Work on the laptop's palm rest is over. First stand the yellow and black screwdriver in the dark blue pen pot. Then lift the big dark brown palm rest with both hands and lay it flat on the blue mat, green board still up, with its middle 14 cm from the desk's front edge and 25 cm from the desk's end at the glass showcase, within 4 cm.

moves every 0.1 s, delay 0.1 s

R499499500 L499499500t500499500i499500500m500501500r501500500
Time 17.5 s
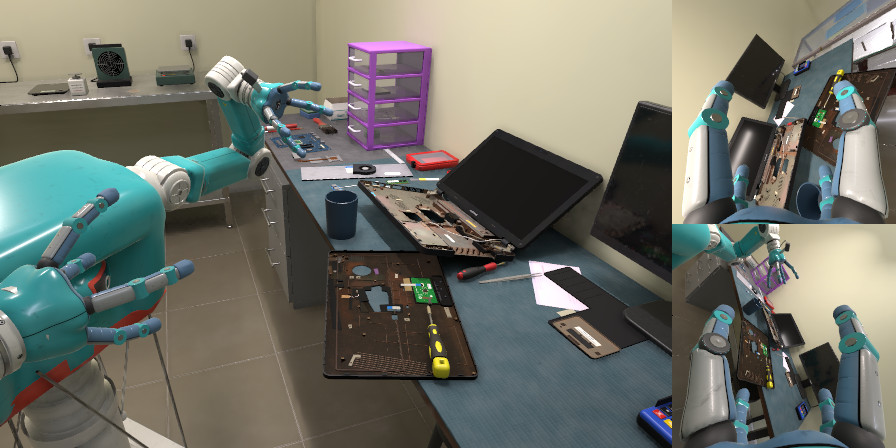C528 R447564350544507590588479458126t500427623i572500623m500572623r428500623e389620282 L486562474582529451447504415126t500573623i573500623m500427623r427500623e442606541

L505504495500502501500t500491500i491500500m500509500r509500500
L514512487501504502500t500488500i488500500m500512500r512500500
L525521479500508502500t500489500i489500500m500511500r511500500
L533529473499512500500t500492500i489500500m500511500r511500500
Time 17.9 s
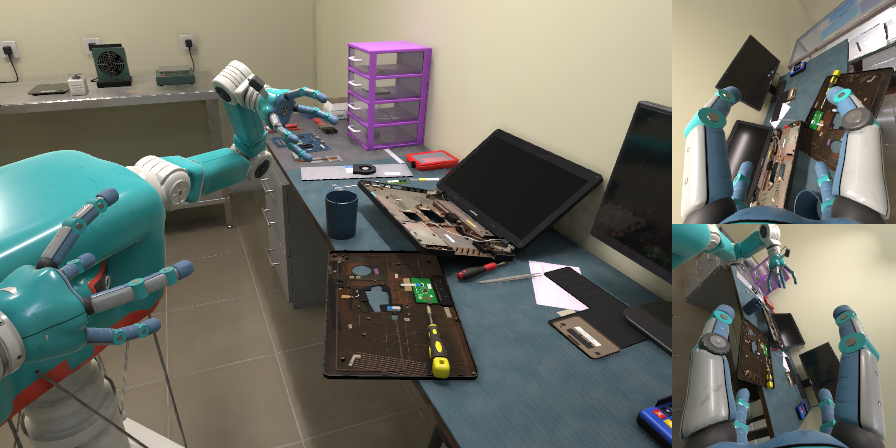C528 R447564349544507590588479458126t500427623i572500623m500572623r428500623e389620282 L490566469579531447443504418112t500563623i563500624m500437624r437500624e442607541

L535534467498512499500t500494500i489500500m500511500r511500500
L532534461499508499500t500495500i489500500m500511500r511500500
L529532457501504500500t500495500i489500500m500511500r511500500
L526532455501502500500t500494500i489500500m500511500r511500500
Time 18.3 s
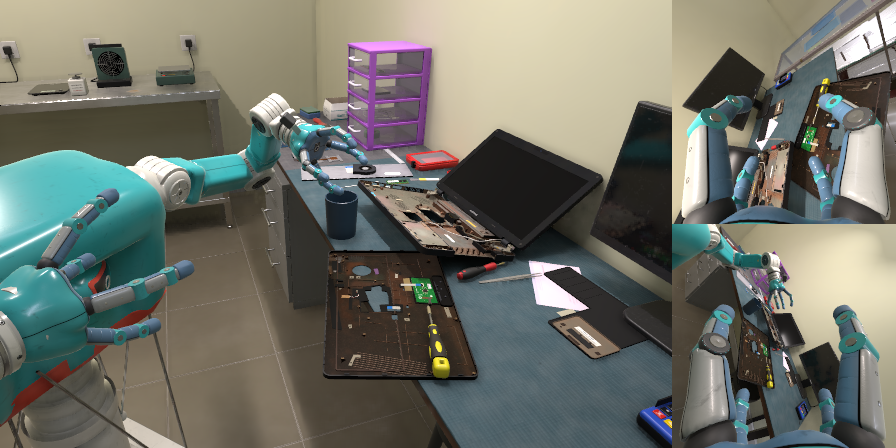C528 R447564349544507590588479458126t500427623i572500623m500572623r428500623e389620282 L505581453570530436432502427093t500555624i551500623m500449623r449500623e444612539

L523529457501502502500t500492500i489500500m500511500r511500500
L520523462502502504500t500492500i495500500m500505500r505500500e524466490
L519520465504502505500t500491500i495500500m500505500r505500500e525462488
L516516471506502505500t500492500e525467483
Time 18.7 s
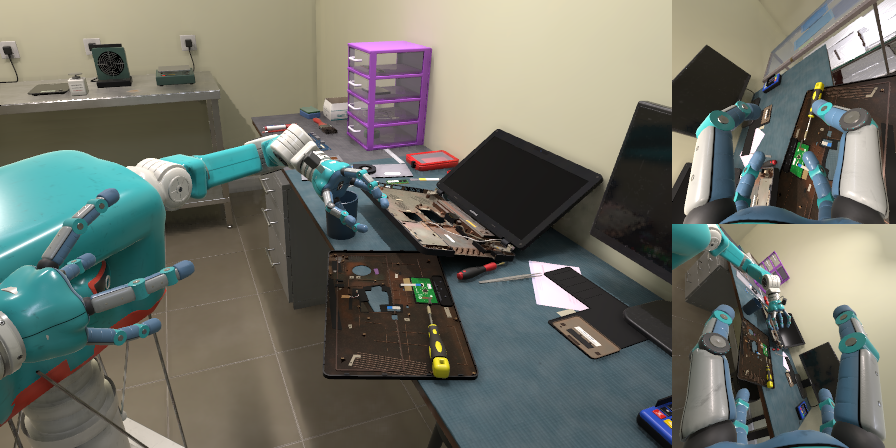C528 R447564349544507590588479458126t500427623i572500623m500572623r428500623e389620282 L515594435567536435430502429074t500547624i541500624m500459624r459500624e454601535

L513511476508502506500t500500499i495500499m500506499r506500499e525475480
R499498501 L511508480509502507500t500492498i484500496m500516496r516500496e526489477
L511508480510501507500t500498500i499500500m500501500r501500500e529503472
L511510476512501508500t500490499i490500498m500509498r509500498
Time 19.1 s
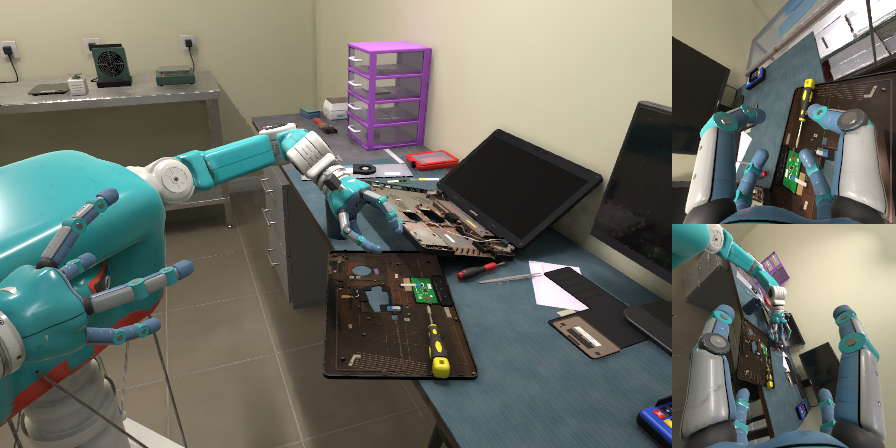C528 R447564350544507590588479458126t500427623i572500623m500572623r428500623e389620282 L521600425561550438428503431058t500540622i532500622m500468622r468500622e466591526

L512514470516500510500t500499501i507500502m500493502r493500502
L513516465521498512500
L514517460524497512500i507500501m500493501r493500501
L516520455526494511500
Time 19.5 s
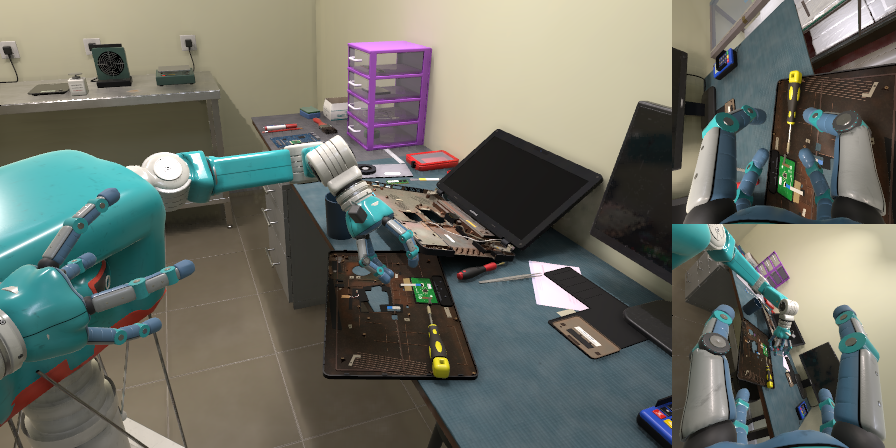C528 R447564350544507590588479458126t500427623i572500623m500572623r428500623e389620282 L527608411552574456427510432058t500537623i535500623m500465623r465500623e482595504

L516522454527493510500t500501500
L513518464520494508500
L509511477512496505500
L505505491
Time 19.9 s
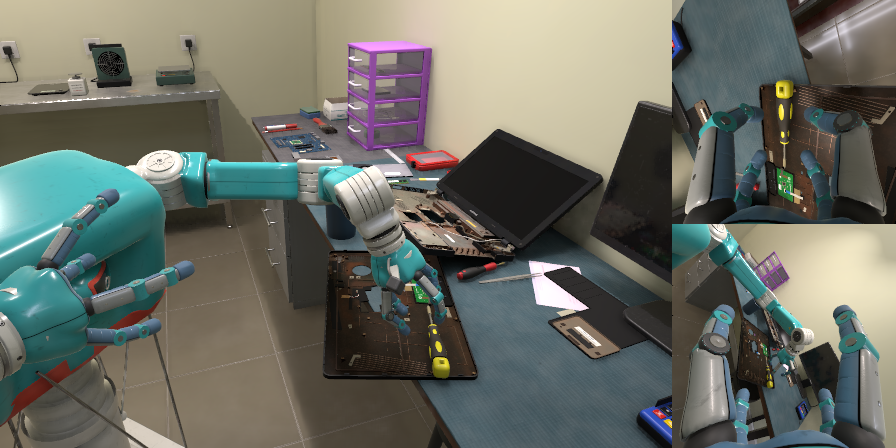C528 R447564349544507590588479458126t500427623i572500623m500572623r428500623e389620282 L532617395543589486431523432061t500538623i537500623m500463623r463500623e491591469

hold
hold
L499498500
hold
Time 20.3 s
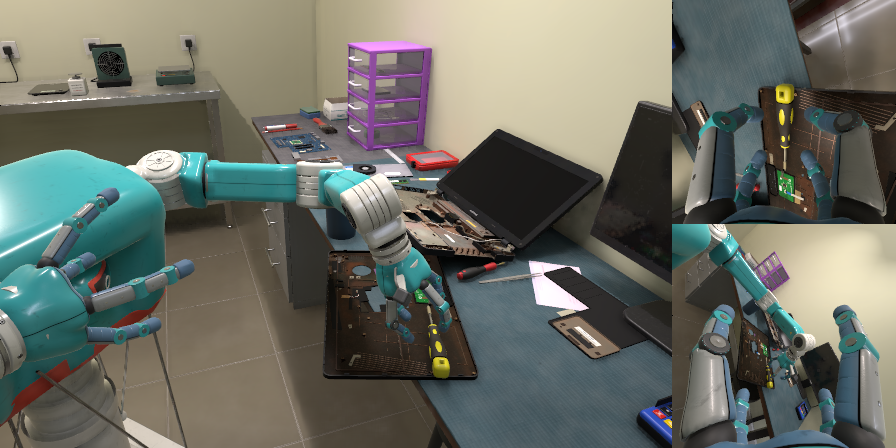C528 R447564350544507590588479458126t500427623i572500623m500572623r428500623e389620282 L534618393541591491431525432062t500538623i537500623m500462623r463500623e491591464

hold
L499497500
hold
hold
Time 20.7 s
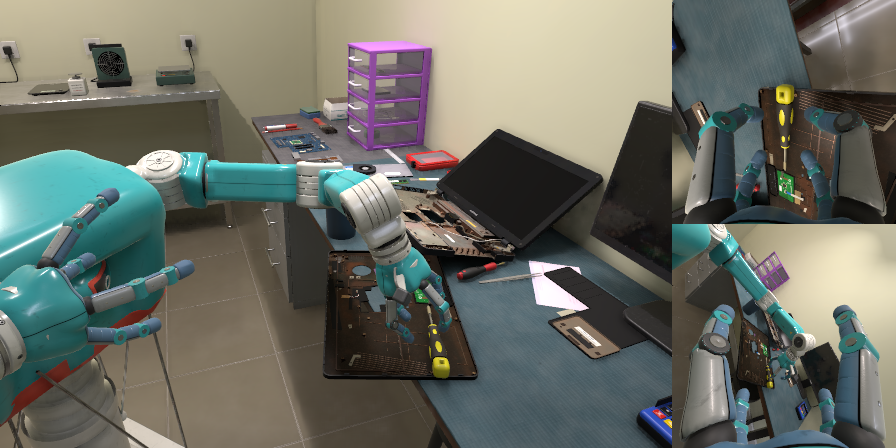C528 R447564350544507590589479458126t500427623i572500623m500572623r428500623e389620282 L534618393542590491431525432062t500538623i537500623m500462623r462500623e491591464

L499498501
hold
hold
L501504500
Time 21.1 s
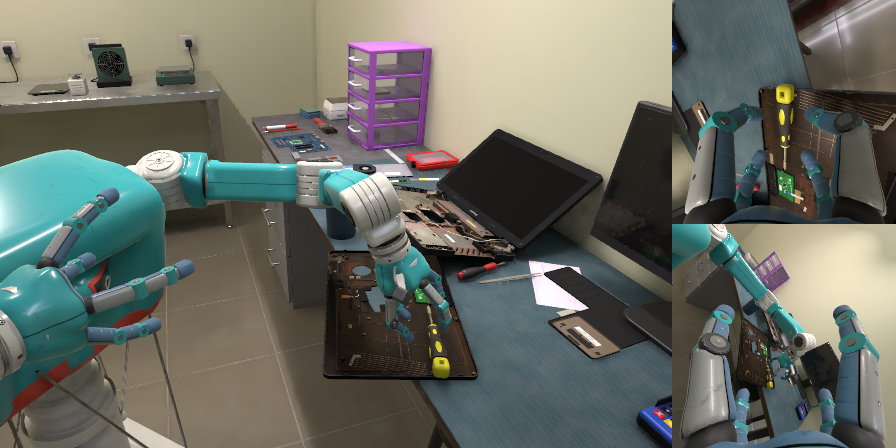C528 R447564350544507590589479458126t500427623i572500623m500572623r428500623e389620282 L534618393542590491431525432062t500538623i537500623m500462623r462500623e491591464

L504511500
L507518499500499500500
L510523499
L510522499
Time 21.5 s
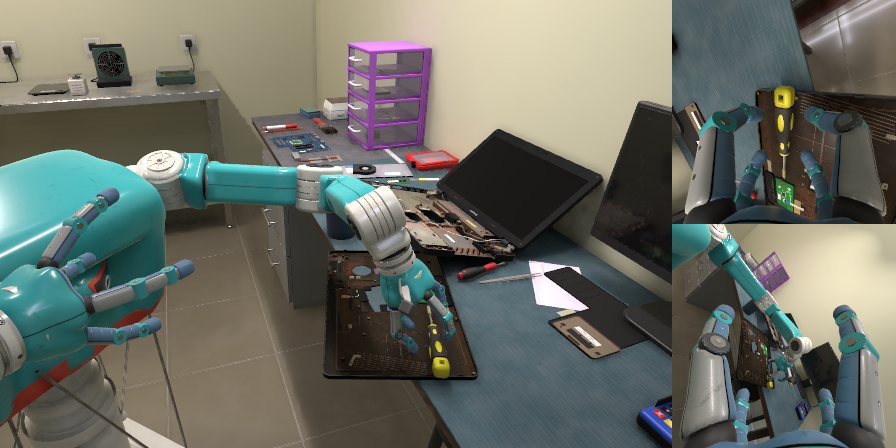C528 R447564350544507590589479458126t500427623i572500623m500572623r428500623e389620282 L536624392542591491432524431062t500538623i537500623m500462623r462500623e491593464

L509519499
L506513499
L504509499
L502505500
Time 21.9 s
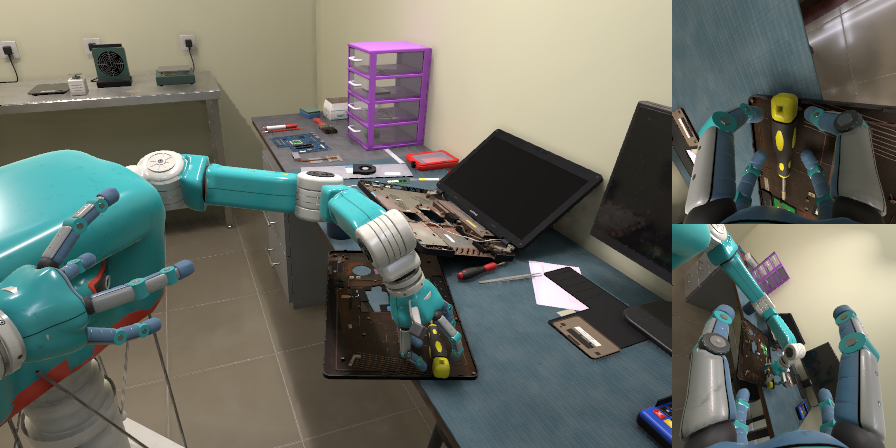C528 R447564350544507590588479458126t500427623i572500623m500572623r428500623e389620282 L540632392541591491432524431062t500538623i537500623m500462623r462500623e491597463

hold
hold
hold
hold
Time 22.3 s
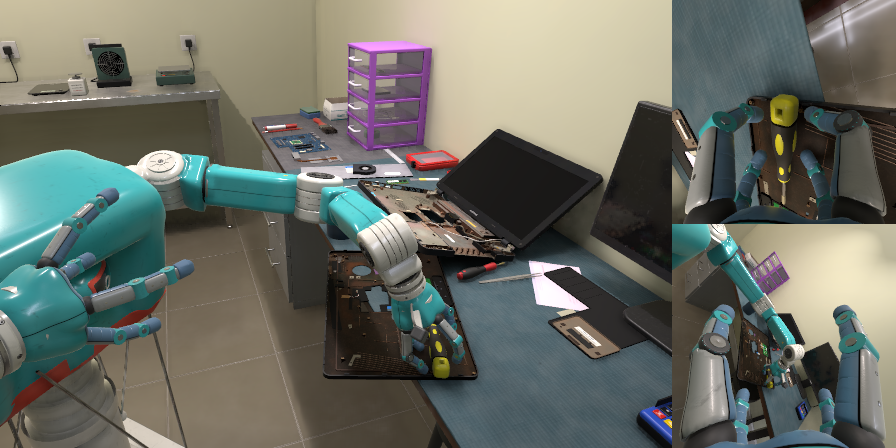C528 R447564350544507590588479458126t500427623i572500623m500572623r428500623e389620282 L540633392542591491432525431062t500538623i537500623m500462623r463500623e491597462

Lt500495500i495500500m500505500r504500501
L500500500
L500501500t500495500i495500500m500505500r505500500
L500501500t500494500i495500500m500505500r505500500
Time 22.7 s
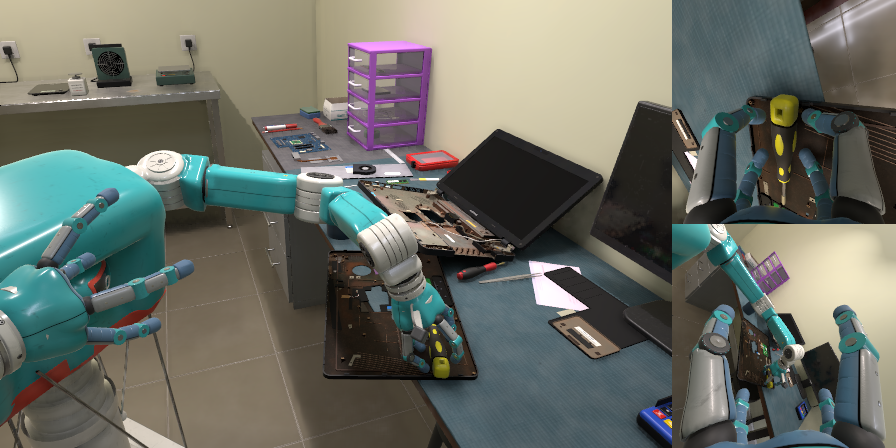C528 R447564350544507590588479458126t500427623i572500623m500572623r428500623e389620282 L540633392542591491432525431056t500535623i535500623m500465623r466500623e491597462

L501501500t500495500i495500500m500505500r505500500
Lt500495500i495500500m500505500r504500500
L500500500t500494500i495500500m500505500r504500501
L500501500i495500500m500505500r504500501
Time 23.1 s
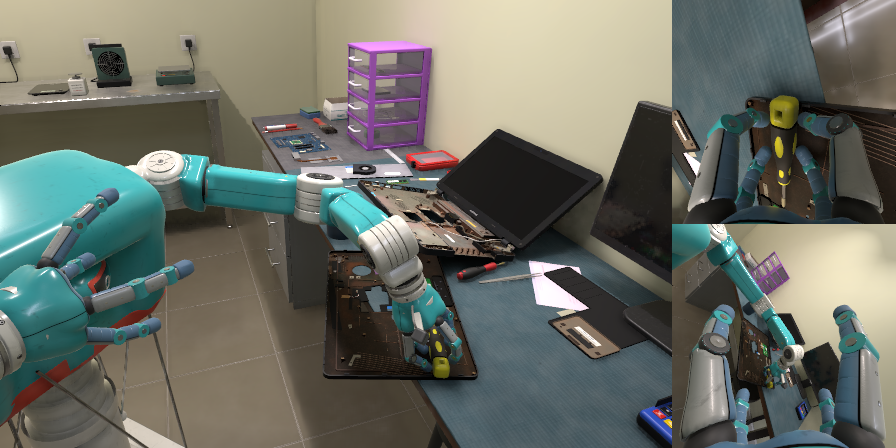C528 R447564350544507590589479458126t500427623i572500623m500572623r428500623e389620282 L541634392541591491432525431043t500528623i529500623m500471623r472500623e491598462

Lt500500499i501500500m500505500r504500501
L501501501t500501499m500505500r505500500
L501502501m500499500r505500500
L501502500t500490497i486500496m500511496r510500496
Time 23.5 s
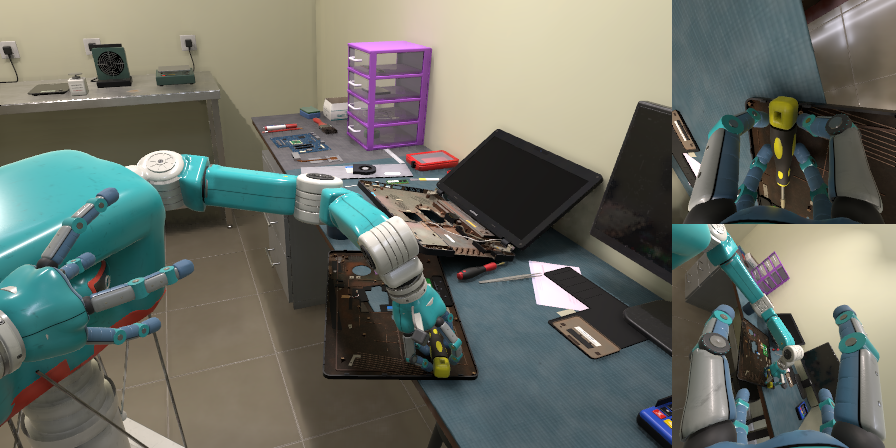C528 R447564350544507590588479458126t500427623i572500623m500572623r428500623e389620282 L541635392542591491432525431039t500528623i530500623m500475623r477500623e491598462

Lt500481493i474500489m500523489r521500489
Lt500476489i466500482m500532482r529500482
Lt500479490i469500483m500531482r529500482
hold
